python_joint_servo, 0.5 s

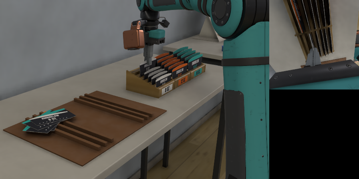R joints 41 9 88 0 82 -127, 584 -458 107, 0 0 -100, -100 7 0, 0. Camera 16 602 430, 48 -81 -34, -86 -51 2
arm.servo_j([0.719, 0.165, 1.544, 0.000, 1.429, -2.222])
arm.gripper.move(0.000)

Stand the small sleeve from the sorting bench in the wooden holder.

arm.servo_j([0.720, 0.169, 1.580, 0.000, 1.391, -2.231])
